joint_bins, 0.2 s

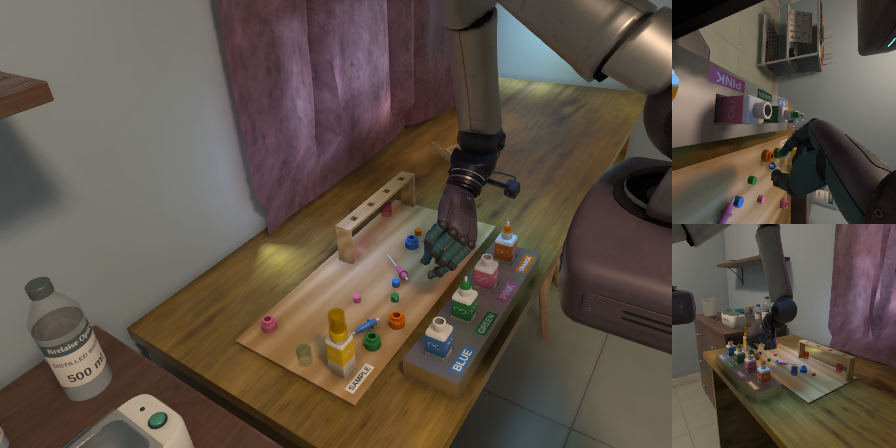R joints 10 61 -22 112 -113 -73 -54, 380 -13 91, 47 44 -77, -68 73 0, 11, tips 15 28 124, 15 66 125, 6 43 73, -10 41 64, -22 40 57. Torso joints 762. Base. Camera 61 619 635, 53 -65 -54, -81 -58 -9

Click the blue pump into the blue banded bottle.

93 136 134 99 113 133 163 31 128 128 128 128 128 128 128 128 128 128 128 129 128 128 128 128 128 128 128
